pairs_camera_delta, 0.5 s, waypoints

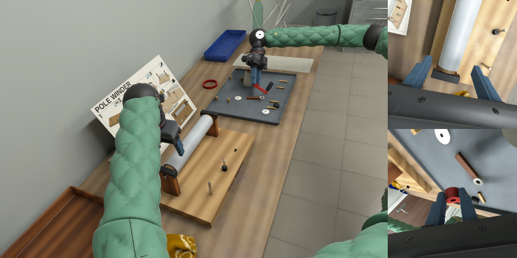R 279 -210 1219, -8 99 -8, 68 12 72, 23. L -74 59 795, 24 60 77, 91 14 -39, 70. Base. Camera 732, -13 -76 -63

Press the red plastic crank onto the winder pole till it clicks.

R: position x=-85 y=+60 z=-84 rotation rx=-3.3 ry=-41.4 rz=+6.5 grip=-23 | L: position x=+14 y=+10 z=+28 rotation rx=+2.3 ry=+3.3 rz=+2.8 | base forward=+0 left=+1 turn_left=+0.0
